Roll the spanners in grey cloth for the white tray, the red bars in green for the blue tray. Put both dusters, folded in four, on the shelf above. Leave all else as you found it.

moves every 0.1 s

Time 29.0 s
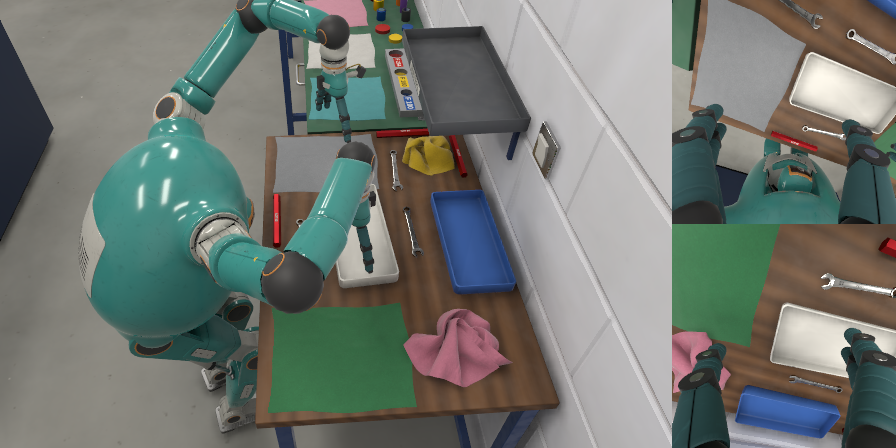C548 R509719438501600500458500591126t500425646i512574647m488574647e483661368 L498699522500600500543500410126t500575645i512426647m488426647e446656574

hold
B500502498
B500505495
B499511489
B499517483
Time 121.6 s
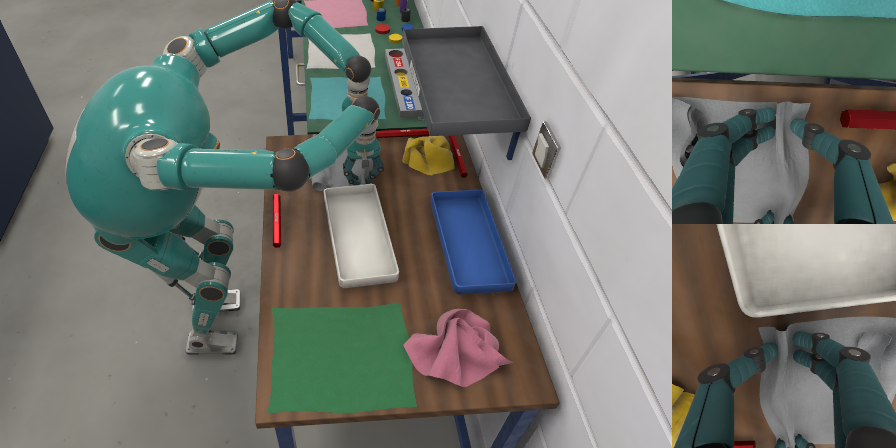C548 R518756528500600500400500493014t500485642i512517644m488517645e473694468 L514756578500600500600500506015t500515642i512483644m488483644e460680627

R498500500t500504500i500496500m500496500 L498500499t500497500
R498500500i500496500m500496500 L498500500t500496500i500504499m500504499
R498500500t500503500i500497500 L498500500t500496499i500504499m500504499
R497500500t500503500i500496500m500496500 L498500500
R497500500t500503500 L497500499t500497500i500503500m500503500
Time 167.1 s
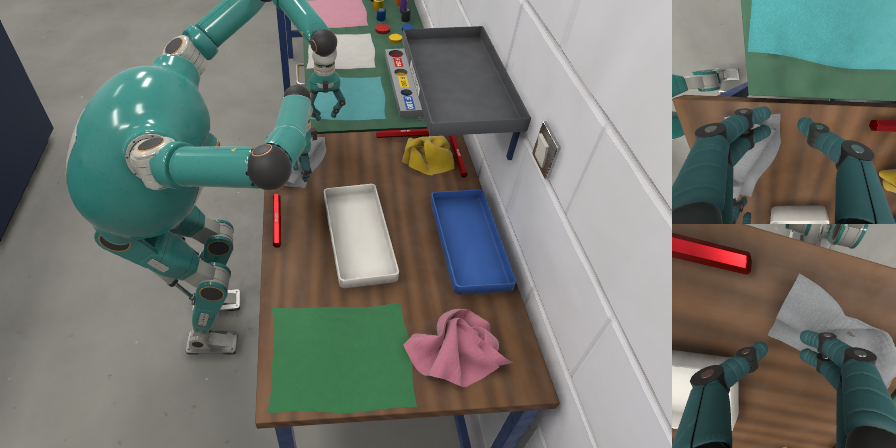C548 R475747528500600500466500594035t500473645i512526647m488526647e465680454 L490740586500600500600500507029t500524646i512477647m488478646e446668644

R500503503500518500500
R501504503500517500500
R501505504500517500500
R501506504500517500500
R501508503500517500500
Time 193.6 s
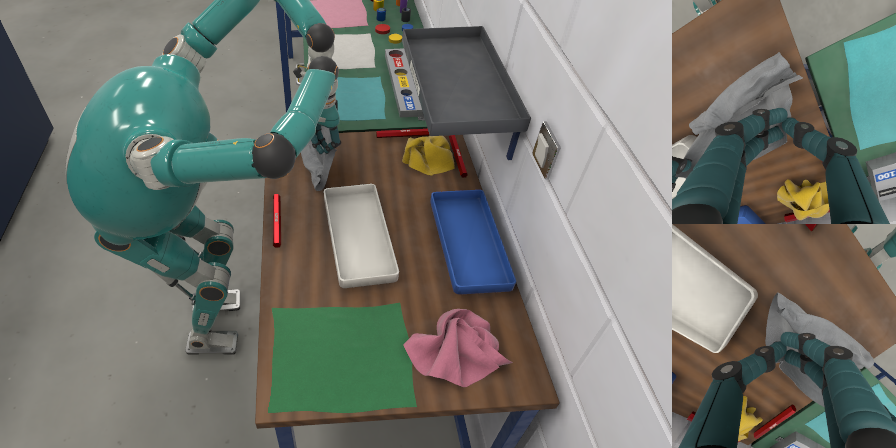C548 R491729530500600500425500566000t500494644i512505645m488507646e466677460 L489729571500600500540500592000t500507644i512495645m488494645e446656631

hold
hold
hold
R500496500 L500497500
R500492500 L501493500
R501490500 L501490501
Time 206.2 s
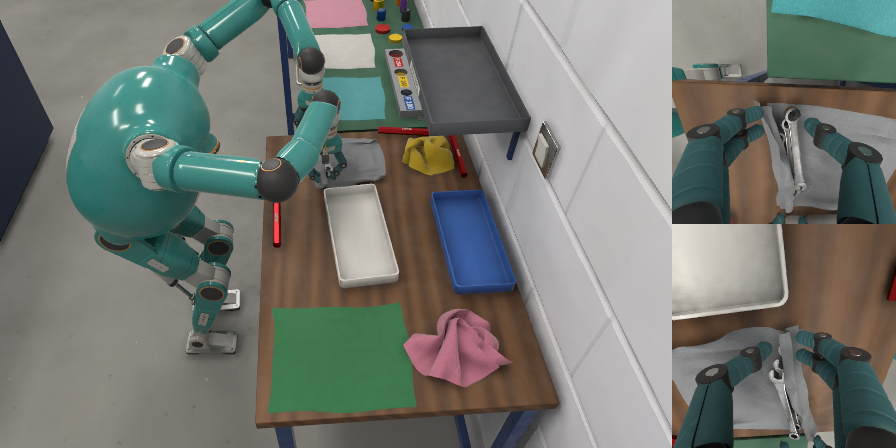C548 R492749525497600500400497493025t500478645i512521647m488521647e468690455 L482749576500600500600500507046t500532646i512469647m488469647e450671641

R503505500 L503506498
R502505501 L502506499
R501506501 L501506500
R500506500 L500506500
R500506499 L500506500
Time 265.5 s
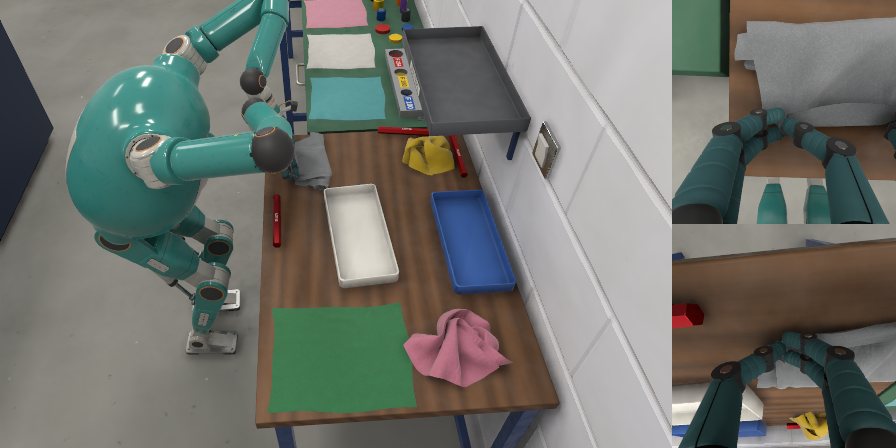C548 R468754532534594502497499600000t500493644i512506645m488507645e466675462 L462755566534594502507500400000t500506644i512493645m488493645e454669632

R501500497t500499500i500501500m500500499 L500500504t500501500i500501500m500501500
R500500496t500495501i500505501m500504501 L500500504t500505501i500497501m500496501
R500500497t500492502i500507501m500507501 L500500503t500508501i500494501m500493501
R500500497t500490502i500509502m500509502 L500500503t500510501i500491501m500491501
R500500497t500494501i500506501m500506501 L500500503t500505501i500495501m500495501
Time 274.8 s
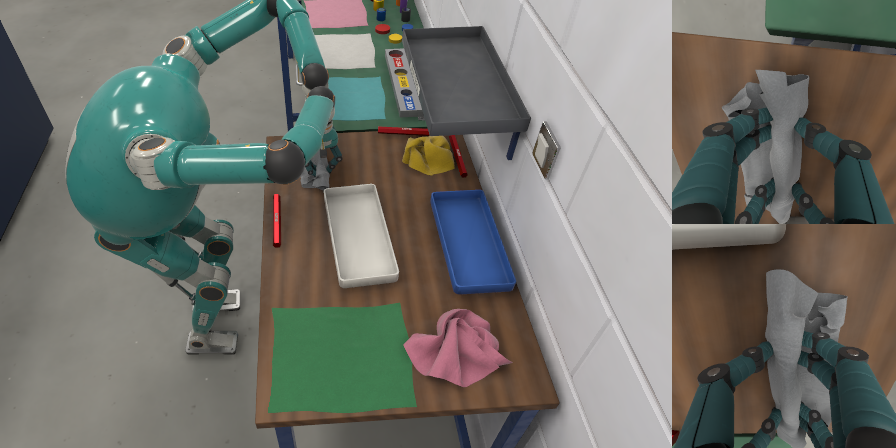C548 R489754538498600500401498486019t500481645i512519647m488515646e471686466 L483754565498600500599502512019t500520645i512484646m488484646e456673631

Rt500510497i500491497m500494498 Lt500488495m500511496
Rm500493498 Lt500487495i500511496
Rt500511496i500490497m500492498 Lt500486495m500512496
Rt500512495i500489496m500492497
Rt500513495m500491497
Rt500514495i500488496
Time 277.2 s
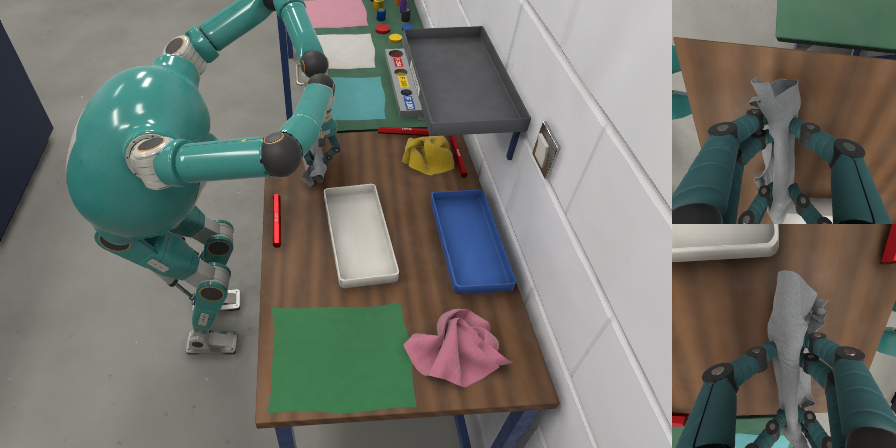C548 R487744537496600499401496487010t500485644i512516646m488510645e469681466 L482745565496600499599504512004t500512643i512490645m488492644e454668632

R498484500500499503500t500513495 L498485500500500503500i500507498
R499484499500500503500 L498484500500500503500t500492497i500508497m500506498
R498483500499501503500 L498483500500501503500t500491496i500509497m500506497
R499482500499501503500m500492497 L499482501499501503500t500490496i500509497m500507497
R500481500499501503500 L500481501499501503500t500489496i500509497
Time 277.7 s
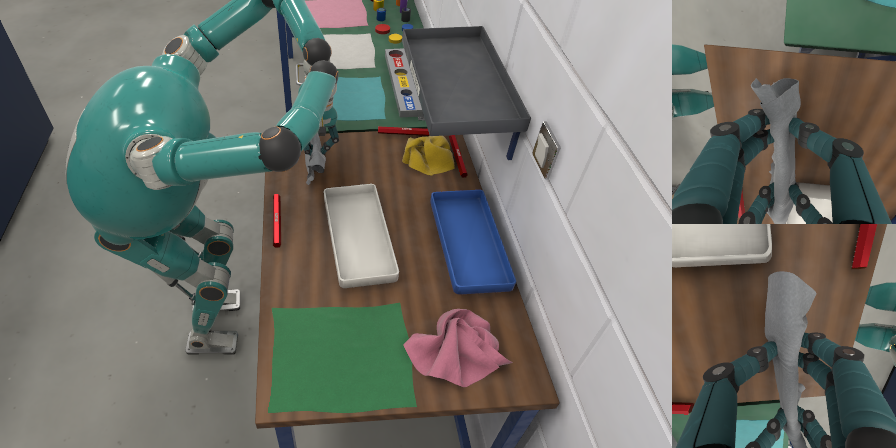C548 R486735537490599499401490487009t500486645i512515646m488509645e469678467 L481735565490600498599510511002t500512644i512491645m488494644e452666632

R500480500499501503500 L501480500499501504500
R500481499499501503500 L501481500500501504500i500510496m500507497
R500483499500501503500e498492503 L501484500500501503500t500489495m500508497
R500486500500501503500e498493503 L500486500500501502500
R500492500e499496502 L500491500
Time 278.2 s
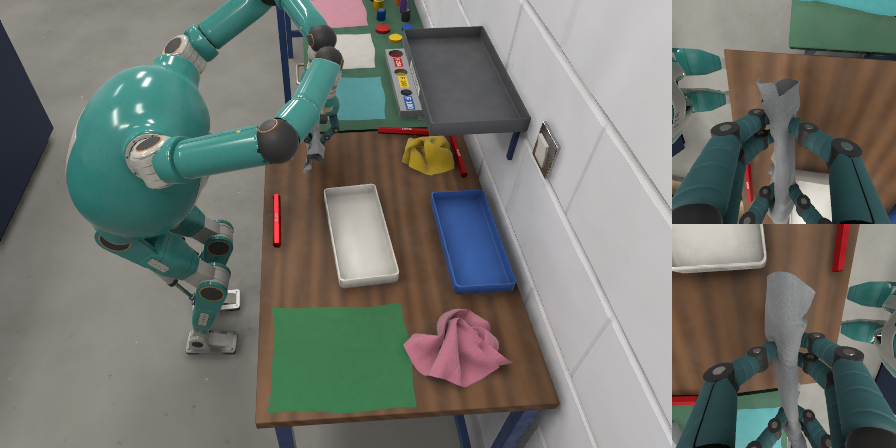C548 R486726537484599498402484489009t500486645i512515646m488509645e468675469 L481727565485599498598515509002t500511644i512491646m488494645e452664630

Rt500513494i500489496
hold
hold
hold
hold
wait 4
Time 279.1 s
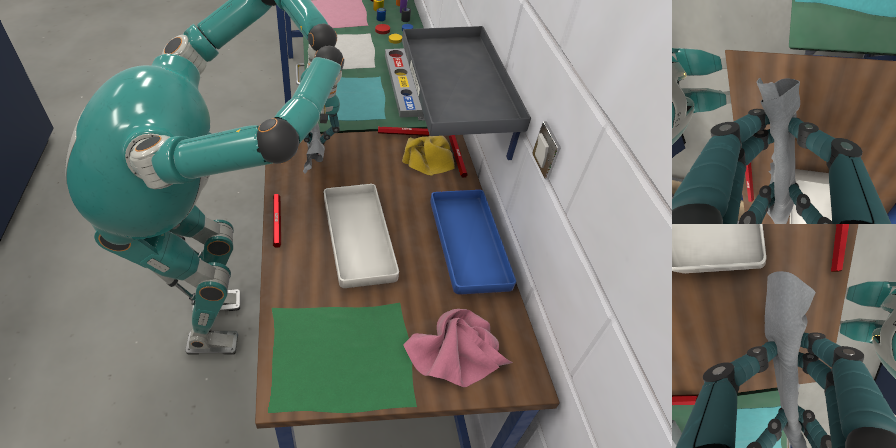C548 R486726537484599498402484489009t500486645i512514646m488509645e468674469 L481726565485599498598515509001t500511644i512491646m488494645e452664630

hold
Ri500489496
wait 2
B500498500
B501497500
L500500500 B502495500
B502494500
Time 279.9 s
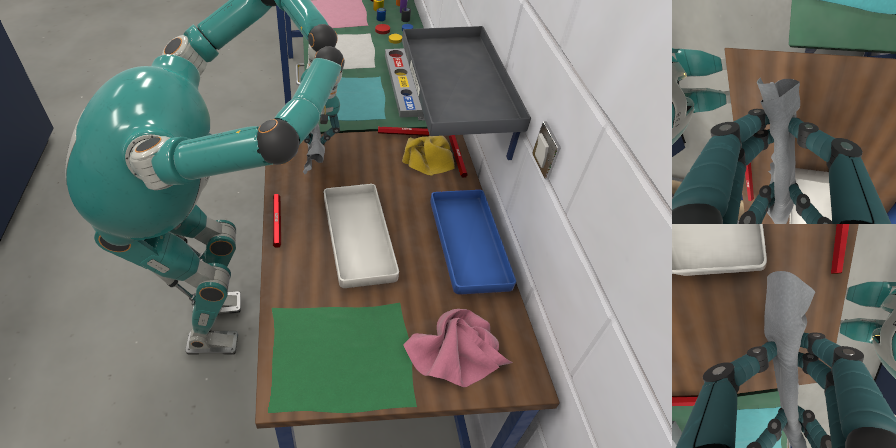C548 R486726536484599498402484489009t500486645i512514646m488509645e468674468 L482726564485599498598515509001t500511644i512491646m488494645e452664629

B502493500
B502492500
B502491500
B502491500
B502490500
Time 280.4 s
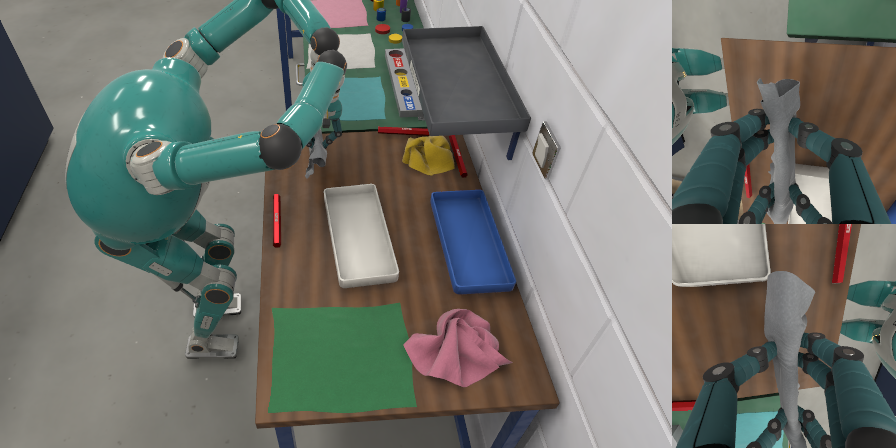C548 R488726532484599498402484489009t500486645i512514646m488509645e470674464 L483726560485599498598515509001t500511644i512491646m488494645e453664625

B503490500
B503490501
B503490501
B502491500
B502491500
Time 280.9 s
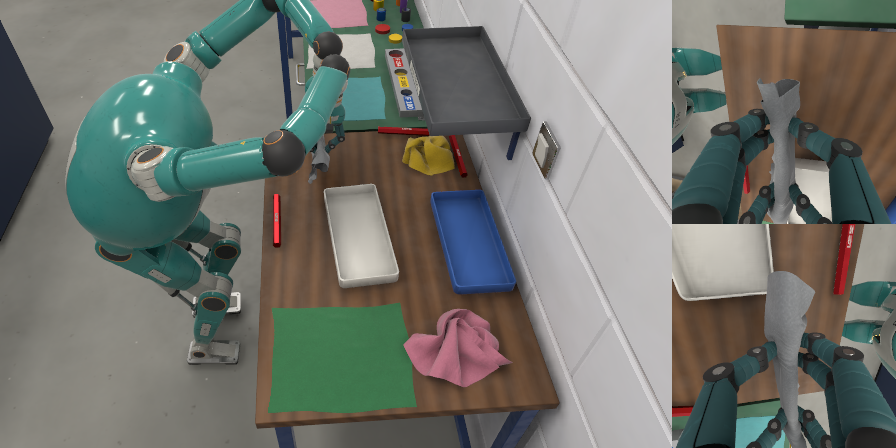C548 R490726527484599498402484489009t500486645i512514646m488509645e472674459 L485726555485599498598515510001t500511644i512491646m488494645e455664620

B502492500
B502493500
B502494500
B501495500
B501497500
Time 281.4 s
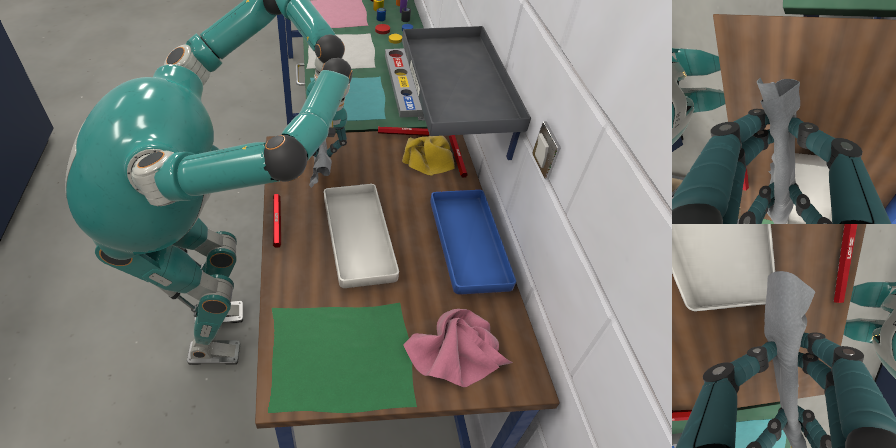C548 R491726523484599498402484489009t500486645i512514646m488509645e473674455 L486726552485599498598515510001t500511644i512491646m488494645e456664616

B501498500
hold
B500499500
B500498500
B501496500
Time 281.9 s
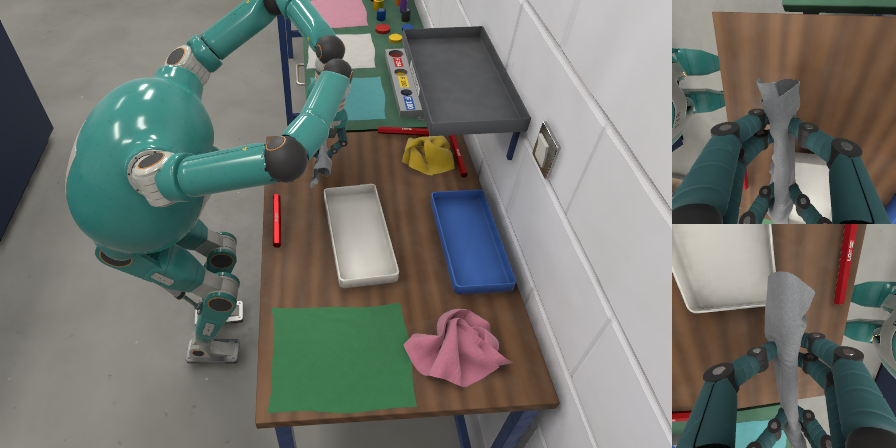C548 R491726522484599498402484489009t500486645i512514646m488509645e473674454 L487726551485599498598515510001t500511644i512491646m488494645e457664615

B501495500
B502494500
B502493500
B502491500
B502491500
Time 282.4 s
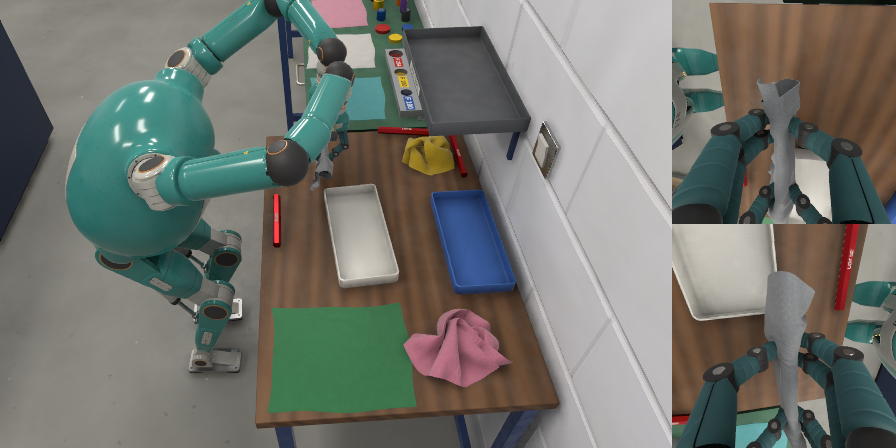C548 R492726519484599498402484489009t500486645i512514646m488509645e474674451 L488726548485599498598515510001t500511644i512491646m488494645e458664612

B503490500
B503490500
B503490500
B502490500
B502490501
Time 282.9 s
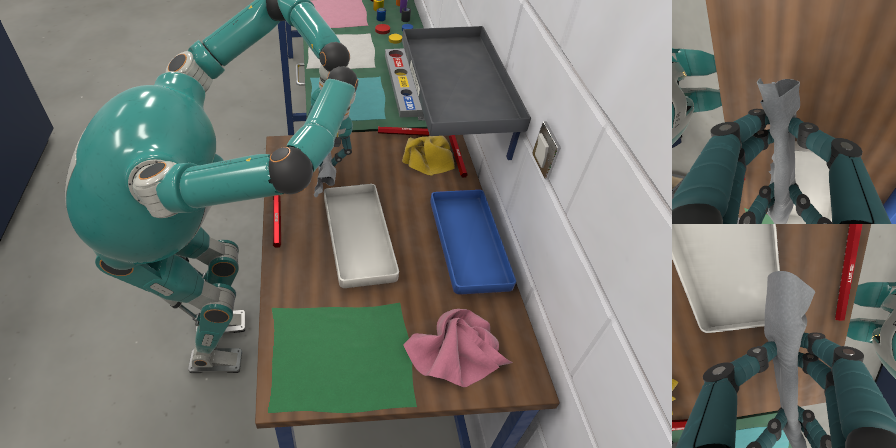C548 R494726513484599498402484489009t500486645i512514646m488509645e476674445 L490726542485599498598515510001t500511644i512491646m488494645e460664607

B502491501
B503492500
B502492500
B502493500
R499499499 B501495500
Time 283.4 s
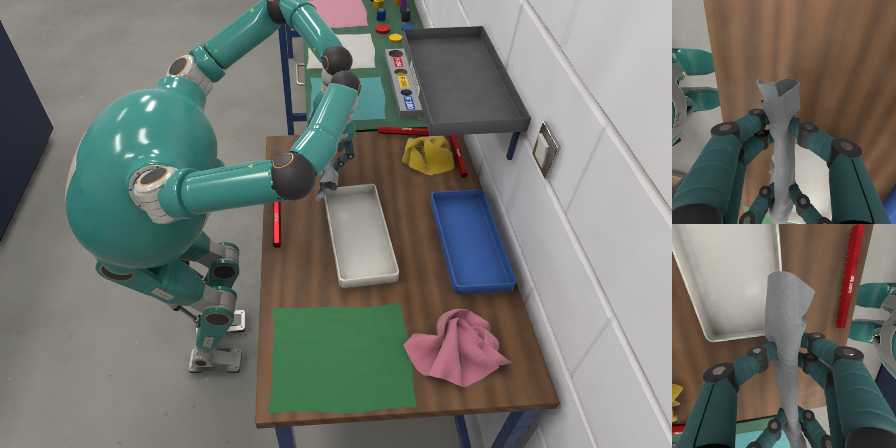C548 R496726510484599498402484489009t500486645i512514646m488509645e478674441 L491727538485599498598515510001t500511644i512491646m488494645e461664602

B501496500
B501497500
hold
hold
B500498500
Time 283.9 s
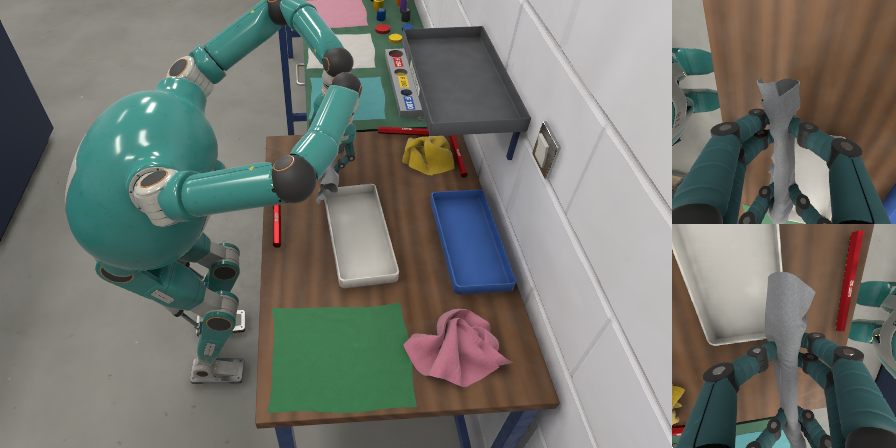C548 R496726508484599498402484489009t500486645i512514646m488509645e478674440 L492726536485599498598515510001t500511644i512491646m488494645e461664601

B501497500
B501496500
B502494500
B502493500
B502492500
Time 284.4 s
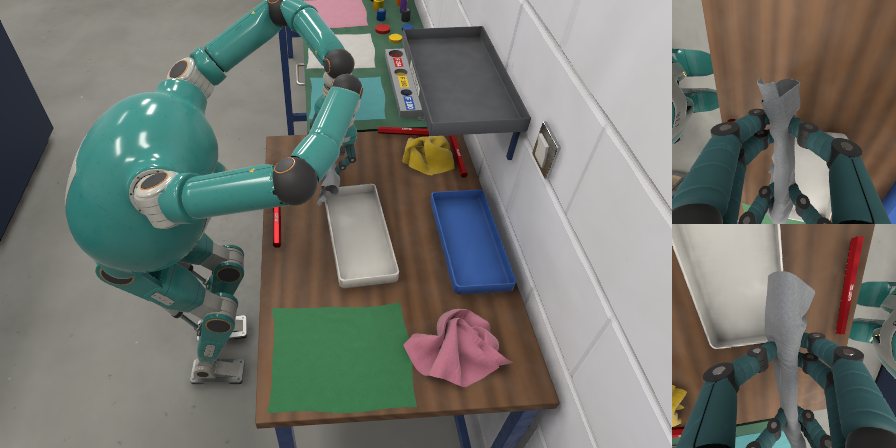C548 R497726506484599498402484489009t500486645i512514646m488509645e479674437 L492726534485599498598515510001t500511644i512491646m488494645e462664598

B502491500
B502491500
B503491500
B503490500
B503490501
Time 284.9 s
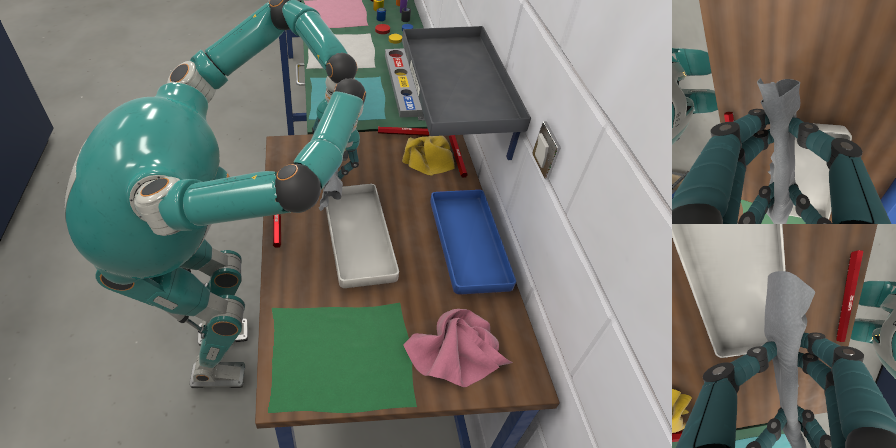C548 R498726501484599498402484489009t500486645i512514646m488509645e481674432 L494726529485599498598515510001t500511644i512491646m488494645e464664594

B502490501
B502491500
B502491500
B502492500
B502493500
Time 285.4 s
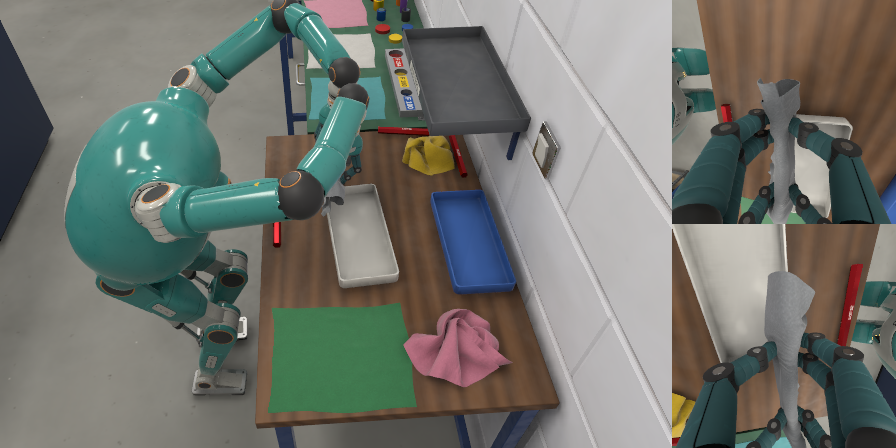C548 R500726496484599498402484489009t500486645i512514646m488509645e482674428 L495726524485599498598515510001t500511644i512491646m488494645e465664589

B502494500
B501496500
B501497500
hold
hold
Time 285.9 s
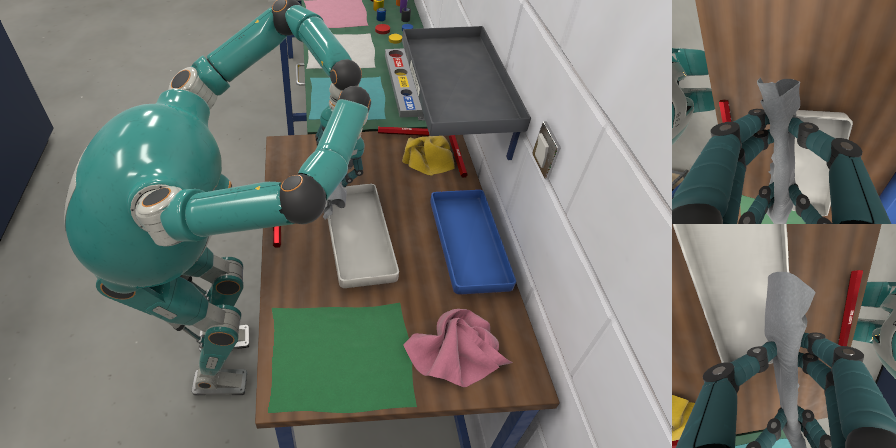C548 R501726494484599498402484489009t500486645i512514646m488509645e483674426 L496726522485599498598515510001t500511644i512491646m488494645e466664587

B500499500
B500497500
B501495500
B502494500
B502493500
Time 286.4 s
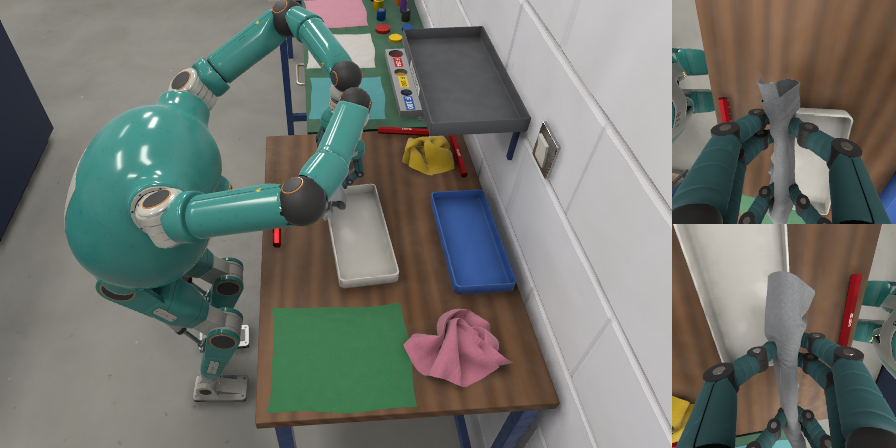C548 R501726492484599498402484489009t500486645i512514646m488509645e483674424 L497726520485599498598515510001t500511644i512491646m488494645e467664585

B502492500
B502492500
B503491500
B503490500
B503490500
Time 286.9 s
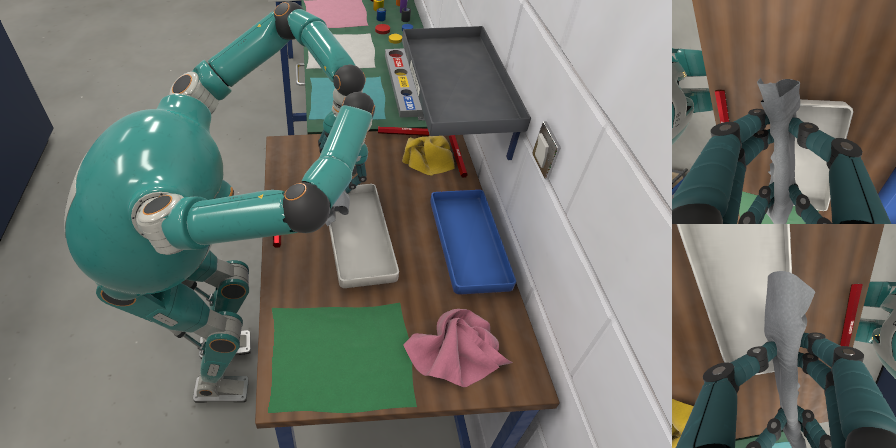C548 R503726487484599498402484489009t500486645i512514646m488509645e485674419 L498726516485599498598515510001t500511644i512491646m488494645e468664580

B502490500
B502490500
B502491501
B503491501
B502492500
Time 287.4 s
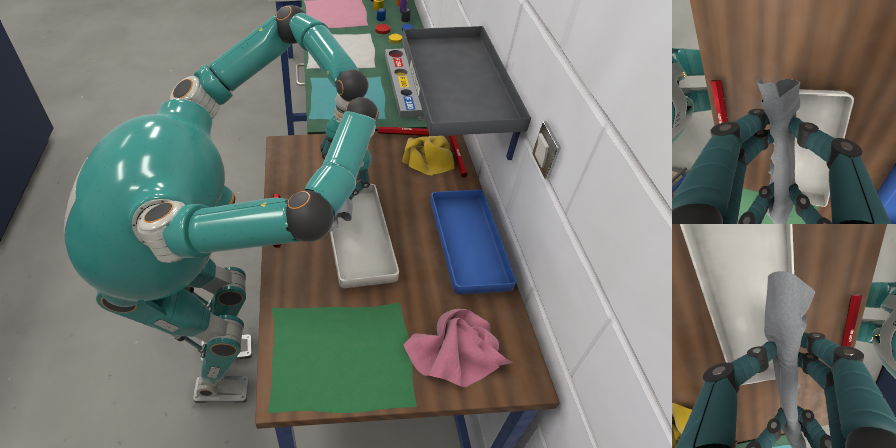C548 R505726482484599498402484489009t500486645i512514646m488509645e487674414 L500726511485599498598515510001t500511644i512491646m488494645e470664575

B502493500
B501495500
B501496500
B501497500
hold
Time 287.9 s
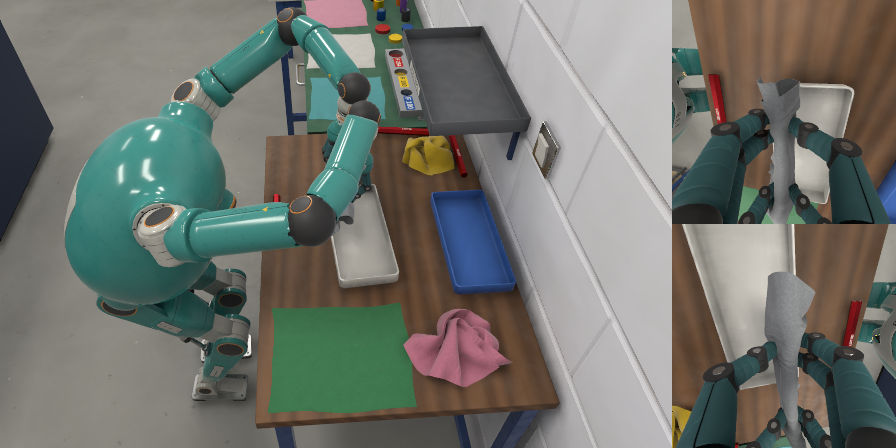C548 R505726480484599498402484489009t500486645i512514646m488509645e488674412 L501726508485599498598515510001t500511644i512491646m488494645e471664573

hold
B500499500
B501497500
B501495500
B502494500
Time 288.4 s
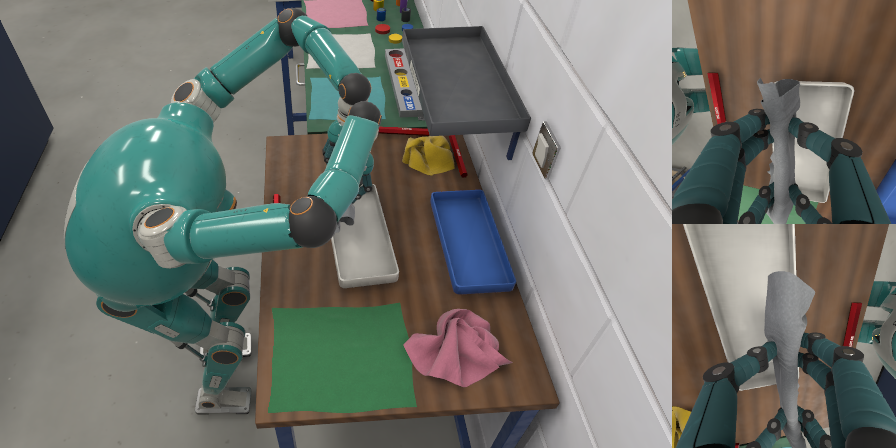C548 R506726479485599498402484489009t500486645i512514646m488509645e488674410 L501726507485599498598515510001t500511644i512491646m488494645e471664571

B502493500
B502492500
B502491500
B502491500
B503491500
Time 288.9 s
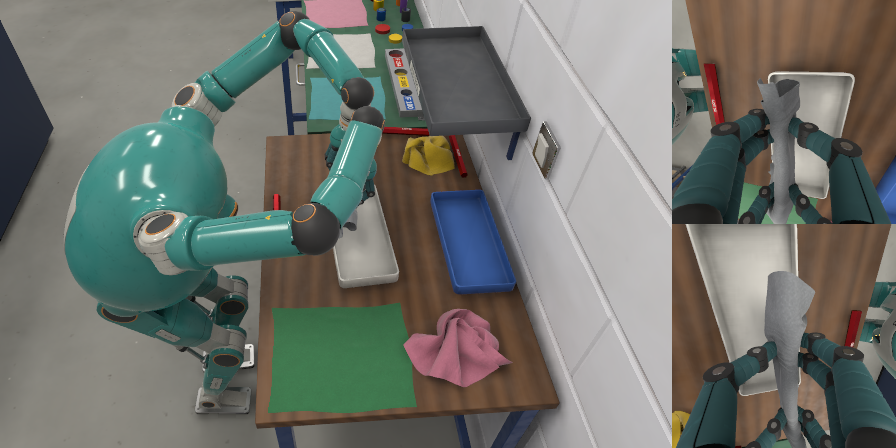C548 R507726475484599498402484489009t500486645i512514646m488509645e490674406 L503726503485599498598515510001t500511644i512491646m488494645e473664567

B503490500
B503490500
B502490500
B502490500
B502491500
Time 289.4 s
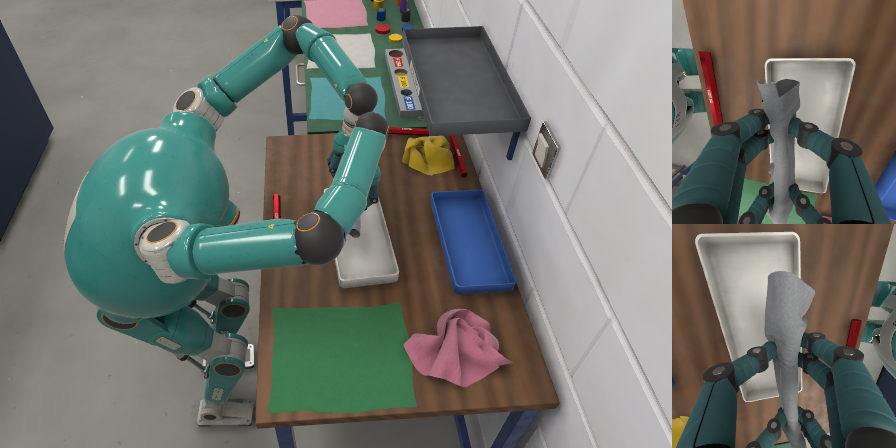C548 R509726469484599498402484489009t500486645i512514646m488509645e491674401 L504726498485599498598515510001t500511644i512491646m488494645e474664562

B502492500
B502493500
B502495501
B501496501
B501497500
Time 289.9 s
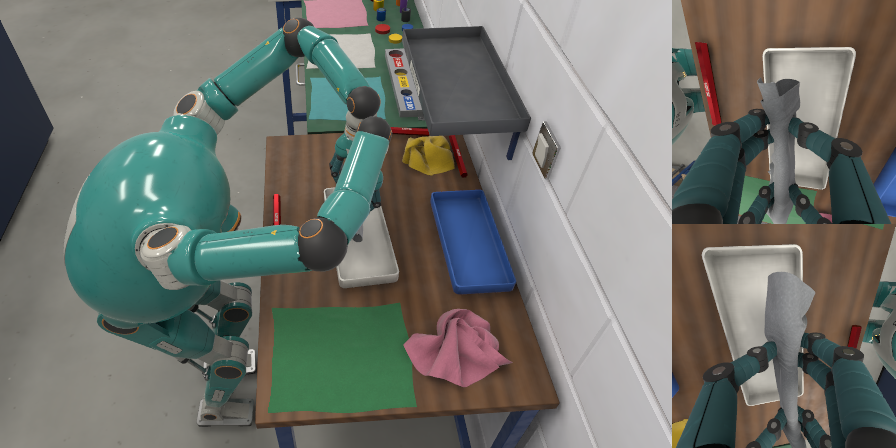C548 R510726466484599498402484488009t500486645i512514646m488509645e493674398 L506726494485599498598515510001t500511644i512491646m488494645e475664559

hold
B500499500
B501497500
B501494500
B502492500
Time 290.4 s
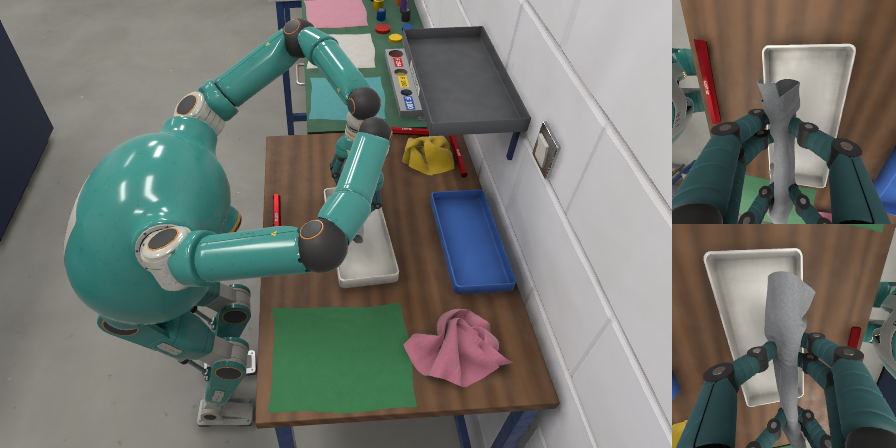C548 R511726465484599498402484488009t500486645i512514646m488509645e493674396 L506726493485599498598515510001t500511644i512491646m488494645e476664557

B502492500
B502493500
B502494500
hold
hold
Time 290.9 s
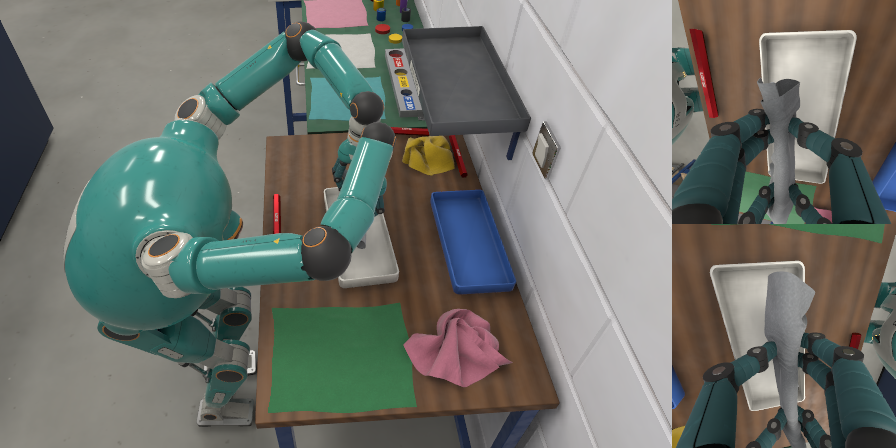C548 R512726461484599498402484488009t500486645i512514646m488509645e494674393 L508726489485599498598515510001t500511644i512491646m488494645e477664554

hold
hold
L500500500
hold
hold
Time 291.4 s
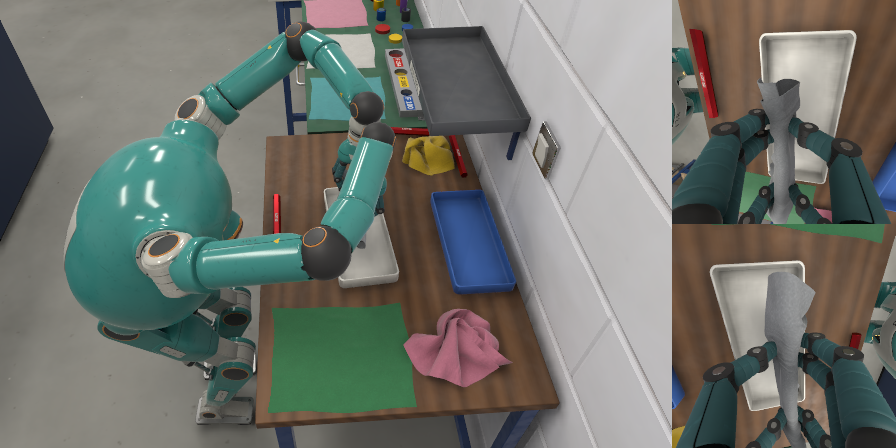C548 R512726461484599498402484488009t500486645i512514646m488509645e494674393 L508726489485599498598515510001t500511644i512491646m488494645e477664554

hold
hold
hold
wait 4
R504503501 L504503501
R509506502 L509506503
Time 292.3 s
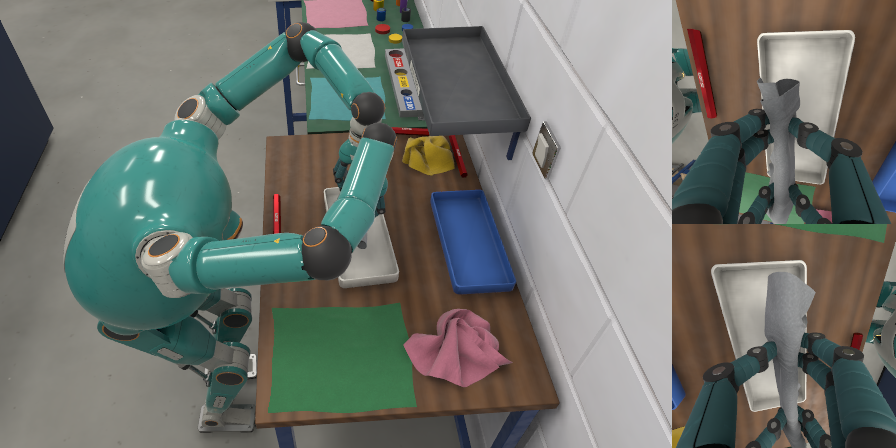C548 R513727461484599498402484488009t500486645i512514646m488509645e495675393 L509727489485599498598515510001t500511644i512491646m488494645e477664554

R512509503500501501500 L512509504500501501500
R513510503 L514509504
R514510503 L514510504499501501500
R513509503 L513510504
R511510503499501500500 L512511504
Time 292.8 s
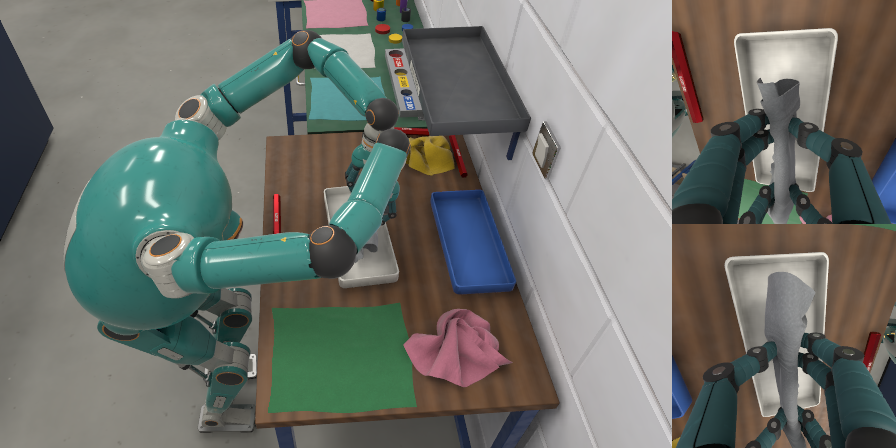C548 R520732463483599498402483490009t500486645i512514646m488509645e497679397 L516733491483599498598517509001t500511644i512491646m488494645e480669553

R509512502499501501500 L510511503500501501500
R505512501500500503500 L505511502499501503500
R500511500500500504500 L500512501499500504500
R497511500499500504500 L496511500499500504500
R495511500499500504500e501505501 L494510500499500504500
